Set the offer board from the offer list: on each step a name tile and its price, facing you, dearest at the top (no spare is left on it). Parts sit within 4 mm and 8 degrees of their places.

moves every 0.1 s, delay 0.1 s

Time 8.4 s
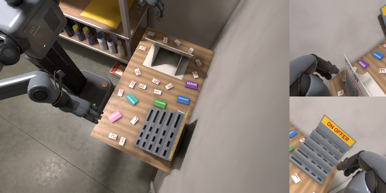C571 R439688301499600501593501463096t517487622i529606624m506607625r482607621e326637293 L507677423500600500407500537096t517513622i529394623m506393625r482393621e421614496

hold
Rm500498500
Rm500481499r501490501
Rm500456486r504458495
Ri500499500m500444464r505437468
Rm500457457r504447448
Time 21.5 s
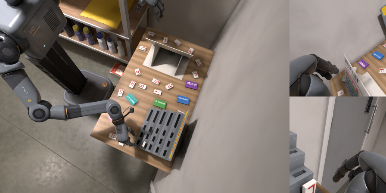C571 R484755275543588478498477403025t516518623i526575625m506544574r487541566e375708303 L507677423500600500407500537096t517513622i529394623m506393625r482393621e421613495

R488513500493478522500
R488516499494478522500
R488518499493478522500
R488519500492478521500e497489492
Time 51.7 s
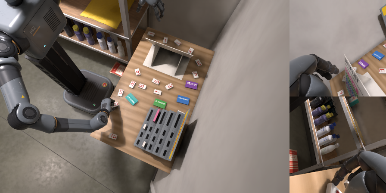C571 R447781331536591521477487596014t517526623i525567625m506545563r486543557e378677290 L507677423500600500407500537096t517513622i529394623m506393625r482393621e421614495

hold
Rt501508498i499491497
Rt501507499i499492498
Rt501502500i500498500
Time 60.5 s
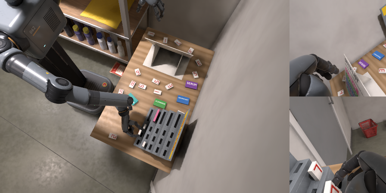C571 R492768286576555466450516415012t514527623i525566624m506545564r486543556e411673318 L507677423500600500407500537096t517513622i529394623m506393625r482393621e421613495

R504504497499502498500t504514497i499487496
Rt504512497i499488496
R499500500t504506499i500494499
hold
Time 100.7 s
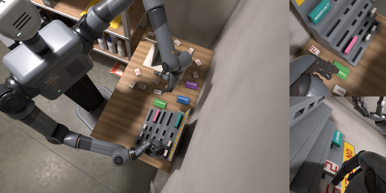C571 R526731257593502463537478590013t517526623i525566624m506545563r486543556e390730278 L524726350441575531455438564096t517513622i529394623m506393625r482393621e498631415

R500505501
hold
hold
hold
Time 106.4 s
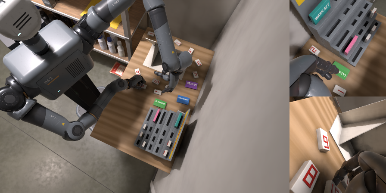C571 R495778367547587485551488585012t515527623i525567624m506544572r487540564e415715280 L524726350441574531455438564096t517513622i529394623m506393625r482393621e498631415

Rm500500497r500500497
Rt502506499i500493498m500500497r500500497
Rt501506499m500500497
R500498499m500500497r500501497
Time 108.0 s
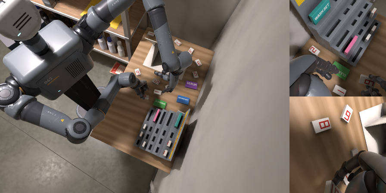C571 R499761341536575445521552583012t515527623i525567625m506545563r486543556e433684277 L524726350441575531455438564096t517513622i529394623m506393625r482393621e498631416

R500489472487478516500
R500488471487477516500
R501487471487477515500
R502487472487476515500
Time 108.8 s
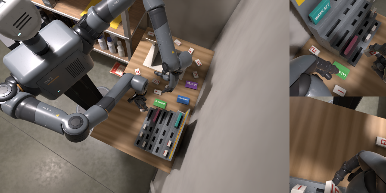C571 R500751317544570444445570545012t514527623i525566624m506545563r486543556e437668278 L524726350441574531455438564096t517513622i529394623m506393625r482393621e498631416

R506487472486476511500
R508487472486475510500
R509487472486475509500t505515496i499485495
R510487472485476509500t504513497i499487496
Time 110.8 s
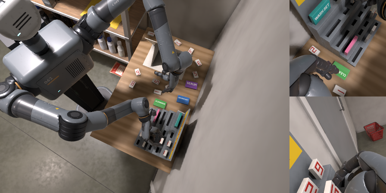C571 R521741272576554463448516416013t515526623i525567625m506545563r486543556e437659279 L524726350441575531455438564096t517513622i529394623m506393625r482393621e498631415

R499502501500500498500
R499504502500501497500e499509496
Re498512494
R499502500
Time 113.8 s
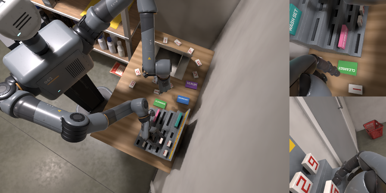C571 R521745273577552463448518416015t515525623i525569625m506545563r486543556e437665278 L522737351489586551464449578063t517507624i528401625m506456575r487460566e496627413

R487490502499499500500t500495500i500505500m500500502r500499502 L494509500498532494500
R478492495497495500500t501495500m500500506r500499505e489492475 L495503499496532498500
R470497487496491499500m500498507r500497506e479500461 L496498499494532501500e498502508
R461502478495490499500m500499507r500498506e474500457 L498495499492531502500e494516532
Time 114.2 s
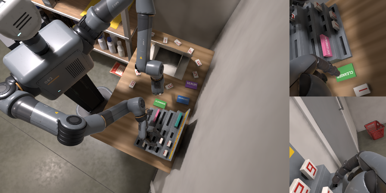C571 R516742273578551465451516415021t516521623i526573625m506544565r487542558e434661273 L521741351521586546499453588063t517507624i528401625m506456575r487460566e496628414

R454505472493490499500m500500506r500499505e474494464 L499494498490531502500e493528542
R448508471492491499500r500500504 L498496499489531502500e493520531
R445509472492494498500 L500496501489531501500e493504516
R443511470493497499500m500500501e467510468 L502499501488531500500e496500505
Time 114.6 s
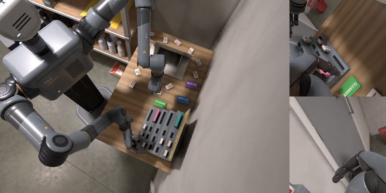C571 R497744263583547472464509407023t516519623i526574625m506544574r487540565e423659257 L520739349534592520541466584063t517507624i528401625m506456575r487460566e494635428

R442513469493499499500r500500501e454527461 L503501499488531499500
R441514470493501499500e445535463 L503504498489530499500
R441513472492502499500e440534469 L503507498489531499500
R440512473492501498500e435531475 L506512499489532500500e509544514
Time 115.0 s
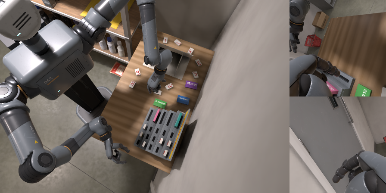C571 R472748250585543470466500406023t516519623i526574625m506544574r487540566e405666242 L521740348536592488575479562063t517507624i528401625m506456575r487460566e493638431

R441511475493500497500e432526483 L509515499490531500500e510556512
R440511474494500497500e428521489 L511519496491531502500e512568505
R439510473494499496500e425515496 L512524496493530504500e513572495
R440509473494497495500e427508503 L512526492495528505500e515567480
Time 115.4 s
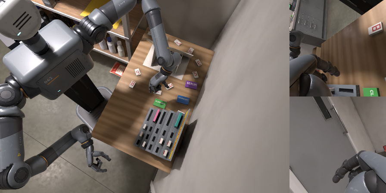C571 R447753240586538465465492407023t516519623i526574625m506544575r487540567e376677234 L524746346522589459596488524063t517507624i528401625m506456575r487460566e497661436

R440508474495495494500e431502509 L512529491497525507500e515558470
R445506477496495494500e440497512 L511530491499521507500
R451504480496495494500e454494512 L510530491501517507500
R458503483497496495500e466494511 L507529491502512506500
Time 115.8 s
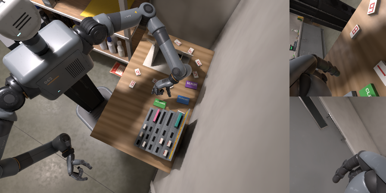C571 R422755229590528467470488405023t516519623i526574625m506544575r487540567e347679237 L527758342495586450599499487063t517507624i528401625m506456575r487460566e503686424

R464503486498497496500e475494509 L505528492502508504500
R471502488499498498500 L503523494502505502500
R477501490500498499500 L501517496
R488501495500499499500 L500509499
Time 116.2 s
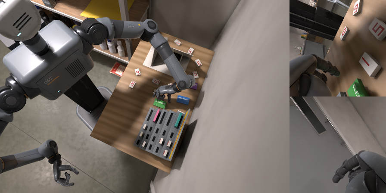C571 R406756223593522471473487405023t516519623i526574625m506544575r487540567e336676241 L529769339481586453596507473063t517507624i528401625m506456575r487460566e506696411

L500503500500500500500
R500500501
hold
L501502500
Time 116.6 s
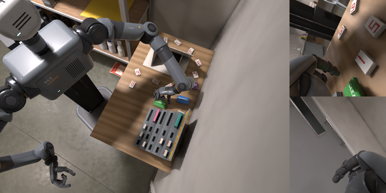C571 R403757222594521472474487404023t516519623i526574625m506544575r487540567e335675242 L529772338480586454596507472063t517507624i528401625m506456575r487460566e505698409

L500509499
L499517498500500499500
L499519497
L499516497
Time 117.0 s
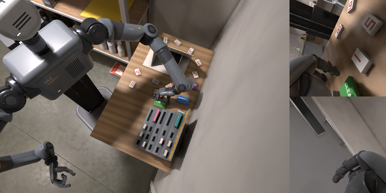C571 R403757222594521472474487404023t516519623i526574625m506544575r487540567e335675242 L529776338481586454596507472063t517507624i528401625m506456575r487460566e505700407

L499510498
L499505499t500499500i500502500
L500502499t500494500i499507500
Lt500490500i499510500
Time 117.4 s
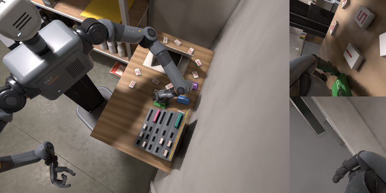C571 R403757222594521472474487404023t516519623i526574625m506544575r487540567e335675242 L528781337481587454596507472062t517507624i528401625m506456575r487460566e504702405

L500501500
L500501501t500498499i500504499
L500498500t500499501i500503501
L500494500t500491502i499510501m500500497r500499498
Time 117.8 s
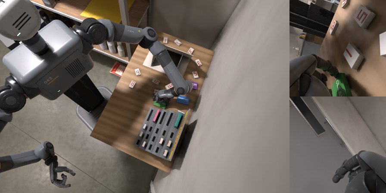C571 R403757222594521472474487404023t516519623i526574625m506544575r487540567e335675242 L528781337481587454596507472052t517500623i528407625m506456575r487460566e504702405

L500487500t501482502i499516501r500500497
L500484501t501481501i499517500m500500497
L500489501i499517500m500500497r500500497
L499496500m500500497r500500497
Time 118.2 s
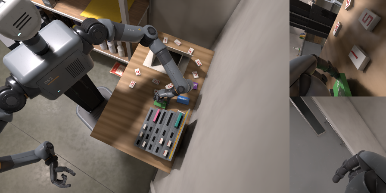C571 R403757222594521472474487404023t516519623i526574625m506544575r487540567e335675242 L528776337481587454596506472050t516499624i528409625m506456572r487460564e505700407

Lt503483501i499518500m500500497
Lm500500497r500500497
L501498500501500500500
L500488501502502498500m500500497r500499497
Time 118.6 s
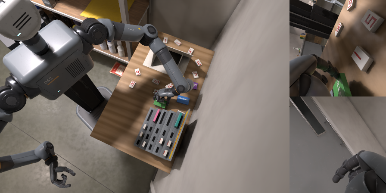C571 R403757222594521472474487404023t516519623i526574625m506544575r487540567e335675242 L528775337481587454596506472050t516499624i528409625m506456568r487460561e505700407

L500477501504505495500
L500469501507509492500m500500497r500499498
L500465500510512490500e510477501
L500463500513515488500
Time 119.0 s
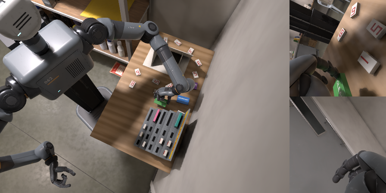C571 R403757222594521472474487404023t516519623i526574625m506544575r487540567e335675242 L529767337484590460594502466050t516499624i528409625m506456565r487459558e506695409

L500462499514517486500m500499499r500499499
L499463498515519485500e511477487
L497465497516520484500e513470483
L496467495516520482500e513466480
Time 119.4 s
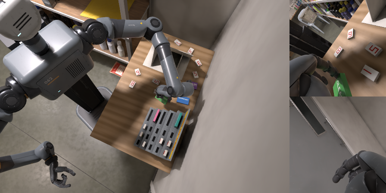C571 R403757222594521472474487404023t516519623i526574625m506544575r487540567e335675242 L529751338496598482582492443051t516499624i528409625m506455564r486458557e511685406

L494470492515519481500e511468478
L491475489515518480500e509471474
L488480486515517479500e508472466
L485485482515516477500e506475460
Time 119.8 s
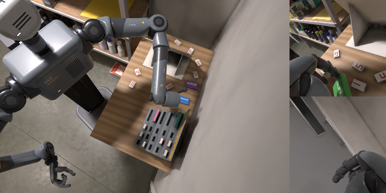C571 R403757222594521472474487404023t516519623i526574625m506544575r487540567e335675242 L527738335522597502559488420051t516499624i528409625m506455563r486458556e516672397

L484490478514514476500e503480450
R500499499 L485496473514514477500e497484443
L487500470514515478500e491484435
L495503468511519480500e486480440
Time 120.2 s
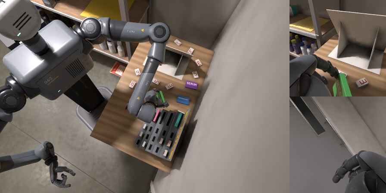C571 R403757222594521472474487404023t516519623i526574625m506544575r487540567e335675242 L522733326556582512536490407051t516499624i528409625m506455563r486458556e517663376

L504503469507522483500e483478450
L512502474503524488500e486479468
L516502480500523493500e493487487
L518504485497521496500e500493502
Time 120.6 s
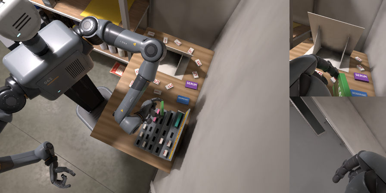C571 R403757222594521472474487404023t516519623i526574625m506544575r487540567e335675242 L524733312577564500503496400051t516499624i528409626m506455563r486458556e510654354

L519506488496519498500e503496508
L517507490496516499500e504497510
L514509492497513500500e503499508
L511510494497509501500
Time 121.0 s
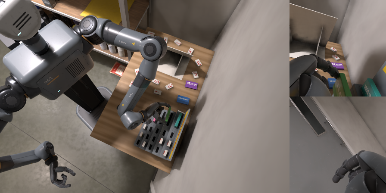C571 R403757222594521472474487404023t516519623i526574625m506544575r487540567e335675242 L532735306577559476476493403051t516499624i528409626m506455563r486458556e510652355

L509509496498505501500
L505506499
hold
hold
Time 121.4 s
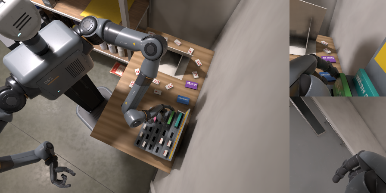C571 R403757222594521472474487404023t516519623i526574625m506544575r487540567e335675242 L536739303574559468467490406051t516499624i528409626m506455563r486458556e511653357

hold
L499502500500500499500
L500505500501500498500
L500506501501500498500
L500505500
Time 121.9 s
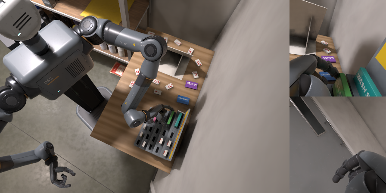C571 R403757222594521472474487404023t516519623i526574625m506544575r487540567e335675242 L536740303575558468467491406051t516499624i528409626m506455563r486458556e511654356

L500504500
L500504500
hold
L500501500
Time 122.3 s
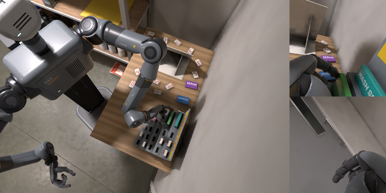C571 R403757222594521472474487404023t516519623i526574625m506544575r487540567e335675242 L536742303576557468467491406051t516499624i528409626m506455563r486458556e511655355

hold
hold
L499502501
L499505501
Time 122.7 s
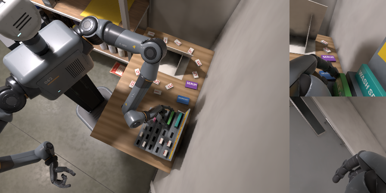C571 R403757222594521472474487404023t516519623i526574625m506544575r487540567e335675242 L536742303576557468467491406051t516499624i528409625m506455563r486458556e511656355

L500505500
L500504500t503487501i499513500
Lt501496500i500505500
L500499501t500501500i500499500
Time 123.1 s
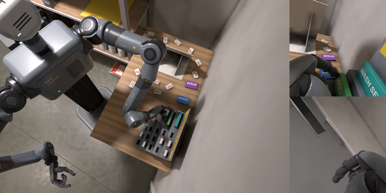C571 R403757222594521472474487404023t516519623i526574625m506544575r487540567e335675242 L536744303576557468467491406051t516499624i528409625m506455563r486458556e511657354

L500498501t499501500i500499500
L499496500t499501500i500498500
L494493502t500502500i500498500
L489489504499500500500
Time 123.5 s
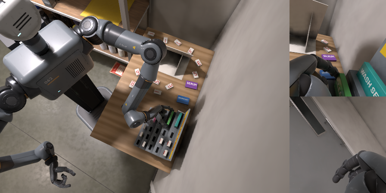C571 R403757222594521472474487404023t516519623i526574625m506544575r487540567e335675242 L536743304576557468467491406054t516501624i528407625m506455563r486458556e511657355

L485484505495501502500i500498500m500500501
L484480504491502505500t501499500i500502500m500501512r500502510
L487480501486504508500t501493500i499508500
L491482498481506510500t501490500i499511500
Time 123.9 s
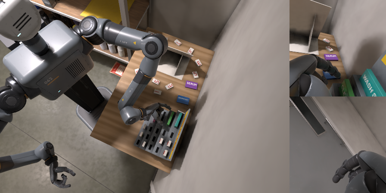C571 R403757222594521472474487404023t516519623i526574625m506544575r487540567e335675242 L530737305573558463466484407056t516503624i528405625m506456566r487458558e512651360

L495484496477508513500t500491500i499511500r500500503
L497486496474509515500t500491500i499511500
L498487497473510515500t500492500i499510500
L499489499474511515500t500492500i500505500
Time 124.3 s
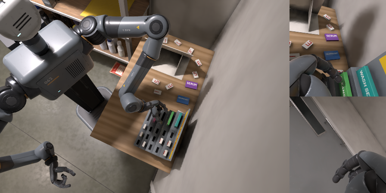C571 R403757222594521472474487404023t516519623i526574625m506544575r487540567e335675242 L526730303557553438463449422039t517492624i527418625m506456575r487460566e515645379

L499491501475512516500t500493499i500503499
L500492503475513516500t500501499i500505499m500500499
L500494505476515517500i500501500
L499495508477516517500t500498500
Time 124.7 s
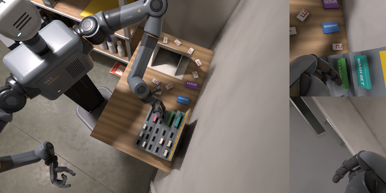C571 R403757222594521472474487404023t516519623i526574625m506544575r487540567e335675242 L525725302535535413468417453027t517484624i526425625m506456575r487460567e512646406

L500496510479517516500t500493500i500504500
L499497512481519516500t500498500i500499500
L499500515485521516500t500499500m500500501
L499502518488522515500
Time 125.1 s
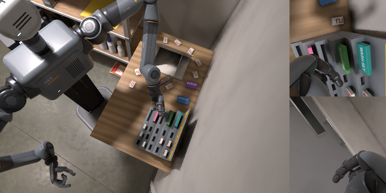C571 R403757222594521472474487404023t516519623i526574625m506544575r487540567e335675242 L524722305506511401483402488024t517482623i526428625m506456574r487460567e504648424

L500502519489524514500
L500504522492527513500
L500506526498529511500
L500509529503529509500
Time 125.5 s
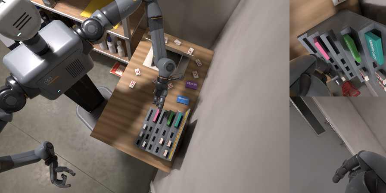C571 R403757222594521472474487404023t516519623i526574625m506544575r487540567e335675242 L522722313471494404504400505026t517483623i526425625m506456575r487460567e502651427

L501511530509528506500
L502512530513527503500
L503513529518525499500
L503515528521523497500
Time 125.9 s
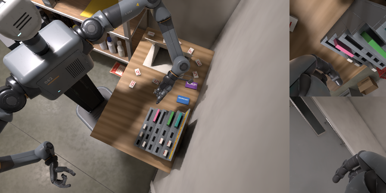C571 R403757222594521472474487404023t516519623i526574625m506544575r487540567e335675242 L521726326436499423513401491026t517483623i526425625m506456575r487460567e507653421

L504515528523520495500
L505515527524516492500
L505515526526513490500
L505515526527511489500
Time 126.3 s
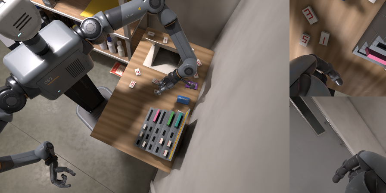C571 R403757222593521472474487404023t516519623i526574625m506544575r487540567e335675242 L521733339419525447499409458026t517483623i526425625m506456575r487460567e510652414

L506515525527509488500
L506516523527508486500
L505518522527506485500
L505519522527503484500
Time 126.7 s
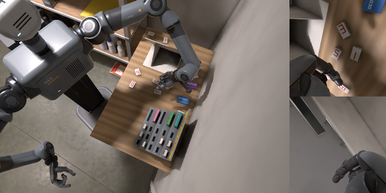C571 R403757222594521472474487404023t516519623i526574625m506544575r487540567e335675242 L523741351421555474478434428026t517483623i526425625m506456575r487460567e512650408

L504520523526501484500
L504522522525501483500
L503525520523500483500
L502526518521499484500
